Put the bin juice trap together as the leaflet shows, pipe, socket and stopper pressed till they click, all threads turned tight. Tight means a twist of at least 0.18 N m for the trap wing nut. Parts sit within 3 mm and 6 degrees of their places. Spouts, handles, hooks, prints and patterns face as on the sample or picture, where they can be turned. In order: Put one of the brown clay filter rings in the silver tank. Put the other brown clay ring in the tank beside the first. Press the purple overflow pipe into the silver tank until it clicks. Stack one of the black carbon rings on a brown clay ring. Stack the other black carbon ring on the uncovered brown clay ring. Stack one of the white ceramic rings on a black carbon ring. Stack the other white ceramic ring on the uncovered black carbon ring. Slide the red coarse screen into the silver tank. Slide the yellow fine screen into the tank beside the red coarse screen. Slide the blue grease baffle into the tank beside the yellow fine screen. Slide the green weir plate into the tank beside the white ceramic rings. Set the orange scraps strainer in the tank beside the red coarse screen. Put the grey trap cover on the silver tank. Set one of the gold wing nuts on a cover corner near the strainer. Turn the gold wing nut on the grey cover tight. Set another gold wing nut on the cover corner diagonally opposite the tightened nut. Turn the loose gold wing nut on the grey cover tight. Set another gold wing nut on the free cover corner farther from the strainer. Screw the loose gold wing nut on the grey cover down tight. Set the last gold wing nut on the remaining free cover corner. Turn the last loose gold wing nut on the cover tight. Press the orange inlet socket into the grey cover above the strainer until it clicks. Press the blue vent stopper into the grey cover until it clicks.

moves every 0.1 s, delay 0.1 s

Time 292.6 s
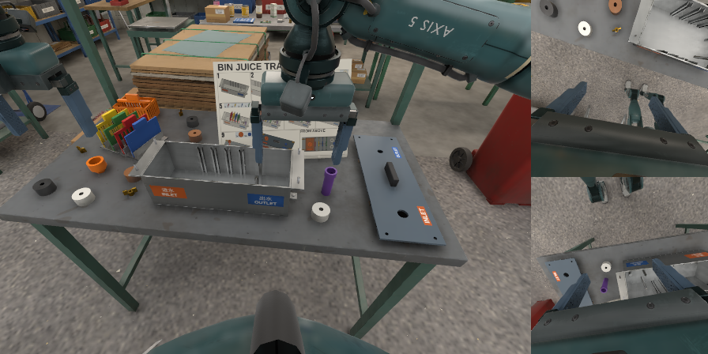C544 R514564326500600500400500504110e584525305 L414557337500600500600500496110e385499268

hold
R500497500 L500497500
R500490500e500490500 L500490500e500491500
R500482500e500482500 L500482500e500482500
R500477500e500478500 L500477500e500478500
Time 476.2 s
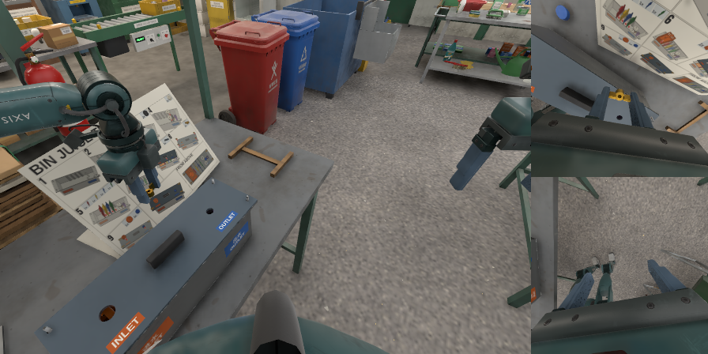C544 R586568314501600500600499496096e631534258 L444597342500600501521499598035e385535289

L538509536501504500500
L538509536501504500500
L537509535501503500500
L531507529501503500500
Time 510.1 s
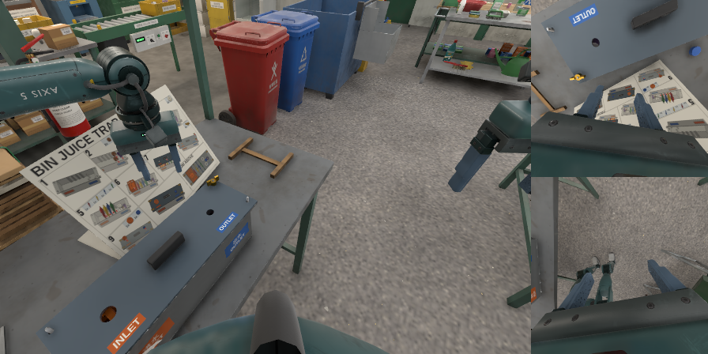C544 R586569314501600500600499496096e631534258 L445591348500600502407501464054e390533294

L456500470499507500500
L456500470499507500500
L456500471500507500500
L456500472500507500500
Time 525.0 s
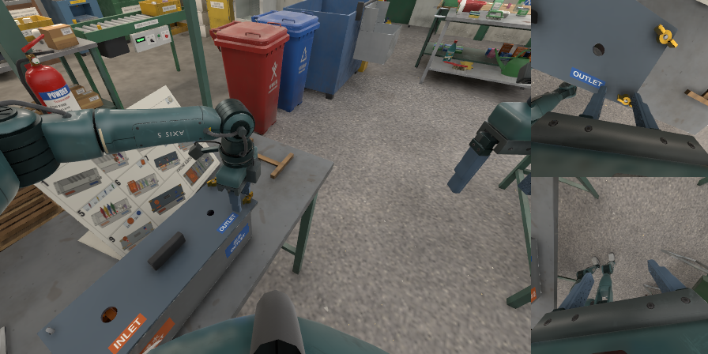C544 R586569314501600500600499496096e631535258 L489611347500600502536498593046e422546312

L518500483501494499500
L505500482500494500500
L494501483499493500500
L484501490499493500500
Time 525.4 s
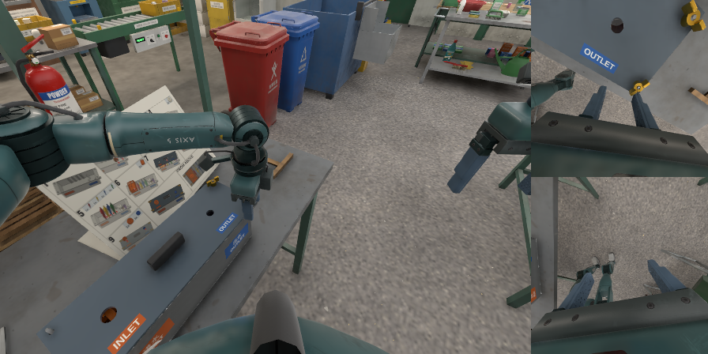C544 R586569314501600500600499496096e631535258 L495612340500600503525497597046e425546313

L479501498500494500500
L480500507500493500500
L485500513500492500500
L497500517500493500500
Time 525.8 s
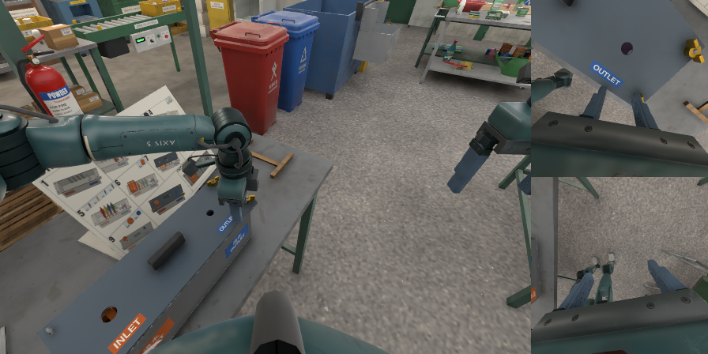C544 R586569314501600500600499496096e631535258 L488612340501600502515498599045e418547311

L508500518500493500500
L518500512500493500500
L526500505500494500500
L526500496501494500500
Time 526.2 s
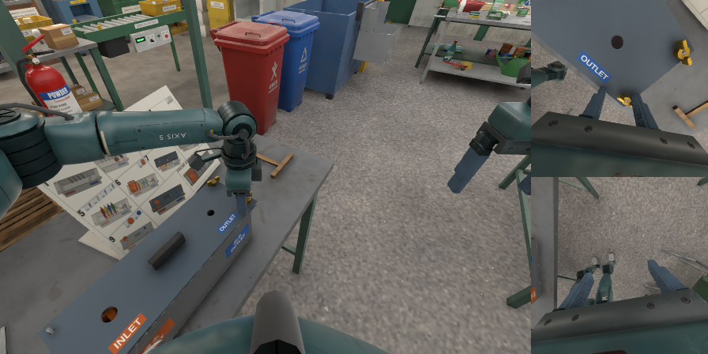C544 R586569314501600500600499496096e631535258 L492612346500600502504498600046e422547312

L520500489501493499500
L508500484500493499500
L498500482500494500500
L488500485500494500500
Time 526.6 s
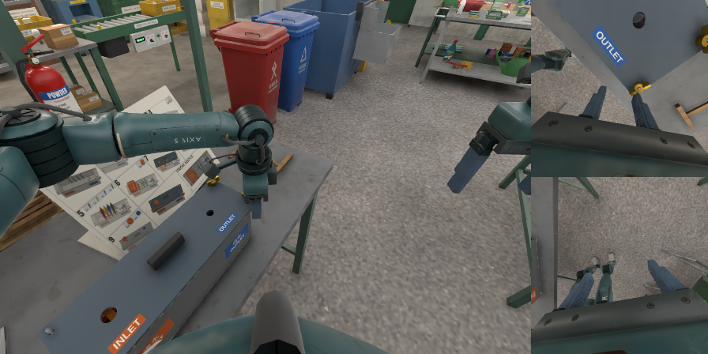C544 R586569314501600500600499496096e631535258 L497612341500600503493497600046e427547313

L481500493500493500500
L479500502499493500500
L483501510499493500500e490497497
L493500516500493500500
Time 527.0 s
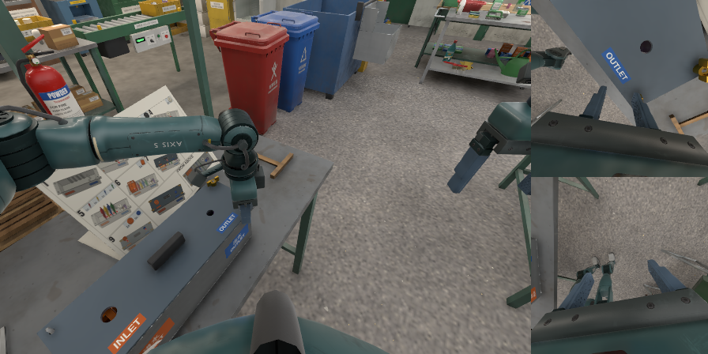C544 R586569314501600500600499496096e631535258 L491612339501600502484498599045e420547311

L502500520500493500500
L502500520
L501501517
L504504511501500500500
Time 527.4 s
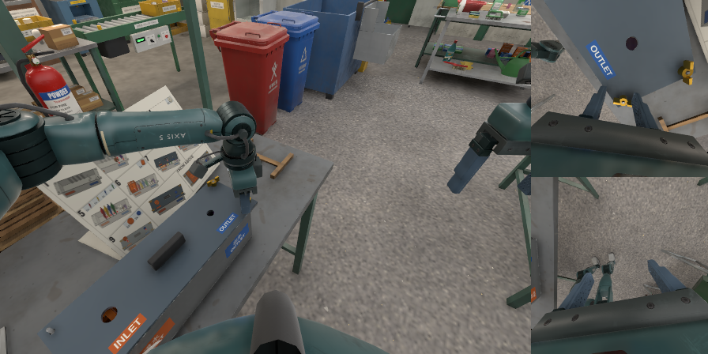C544 R586569314501600500600499496096e631535258 L490612347501600502476499597046e422547312

L510506505501500500479
L508504502
hold
L501500500
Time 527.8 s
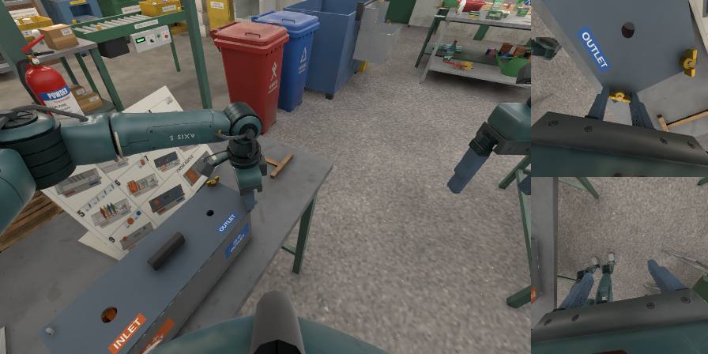C544 R586569314501600500600499496096e631535258 L492614349500600502476498597035e426548313

L501500500500503500500
L501500500500520500500
L501500500500538500500
L501500500500545500500
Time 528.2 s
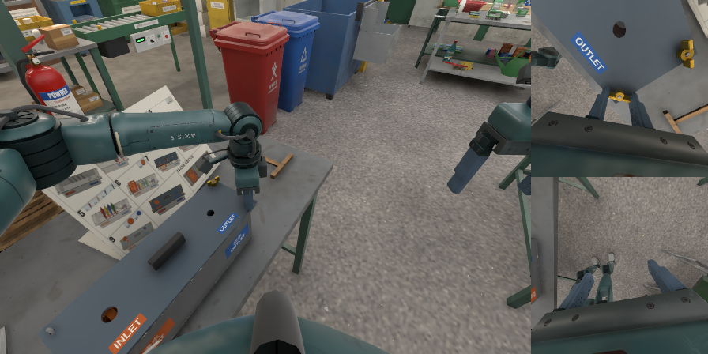C544 R586569314501600500600499496096e631535258 L493614350500600502496498600035e426548313

L501500500500543500500
L501500500500537500500
L501500500500529500500
L501500500500517500500
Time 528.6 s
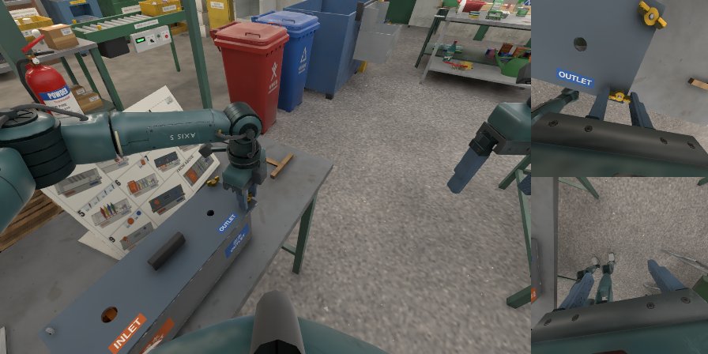C544 R586569314501600500600499496096e631535258 L493614349501600502552498586035e426548313

L501500500500507500500
hold
hold
L501500500500502500513
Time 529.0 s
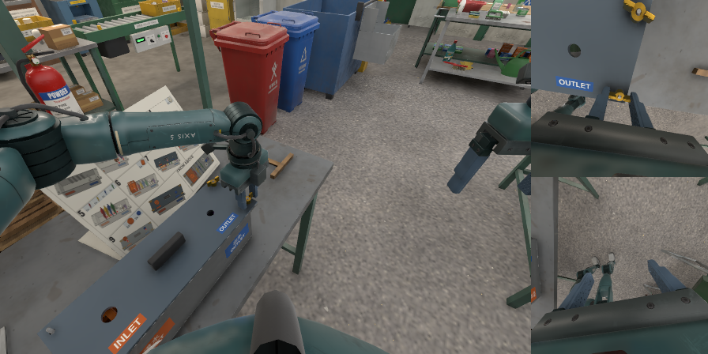C544 R586569314501600500600499496096e631535258 L493614349501600502559498581035e426548313

hold
hold
L499500501
L499495501
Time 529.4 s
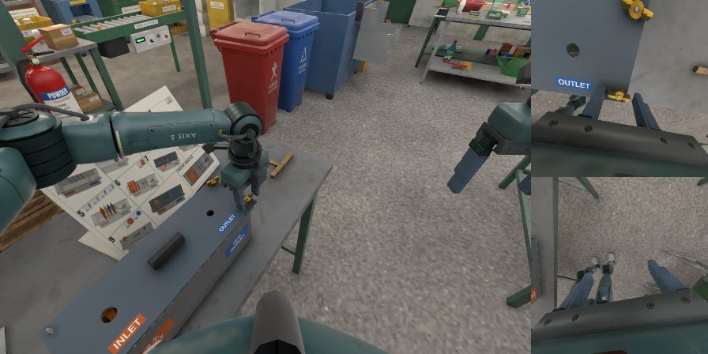C544 R586569314501600500600499496096e631535258 L493614349501600502561498580048e426548313

L499485500
L500475499
L500467499
L500467500
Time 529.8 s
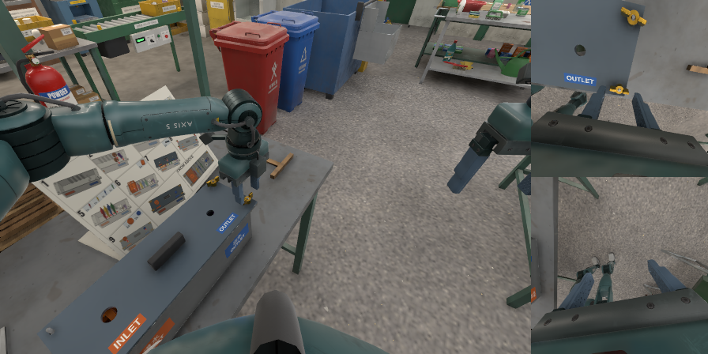C544 R586569314501600500600499496096e631535258 L493606349501600502560498580048e425545313

L500474500
L500484500
hold
hold
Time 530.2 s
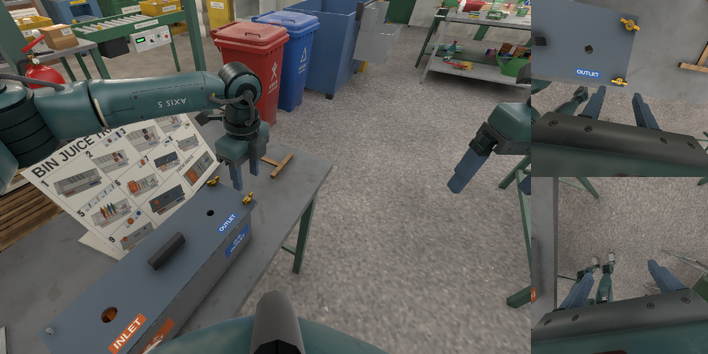C544 R586569314501600500600499496096e631535258 L492596349500600502560498580048e425539313

hold
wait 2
L501501500
hold
hold
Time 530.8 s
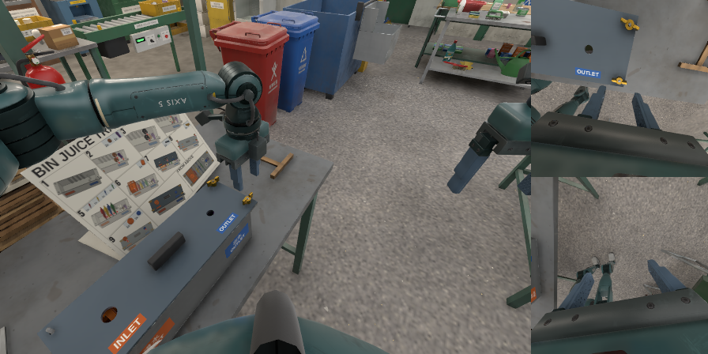C544 R586569314501600500600499496096e631535258 L493597349500600502561498580048e425539313

hold
B500499503
B501497514
B501494529
B502490543
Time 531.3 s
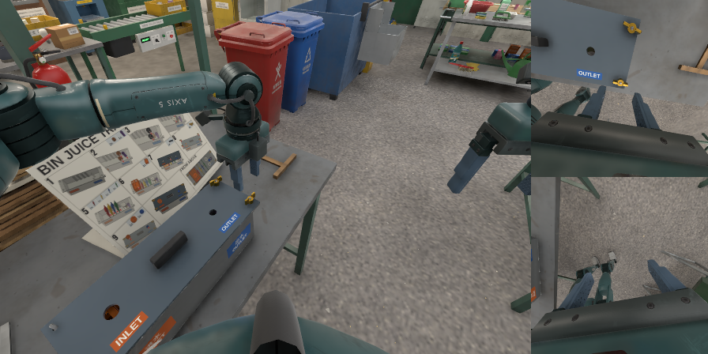C544 R586569314501600500600499496096e631535256 L493597349500600502560498580048e426539314

B502487554
B503485563
B504485569
B504484572
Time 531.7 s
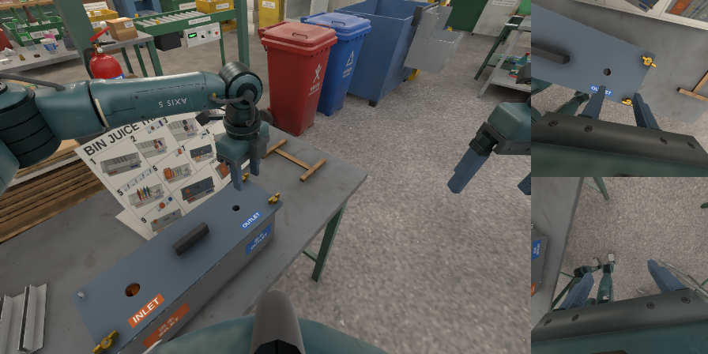C544 R586569314501600500600499496096e631535254 L493597349500600502560498580048e426539315

B503484571
B503485566
B503487558
B503489548
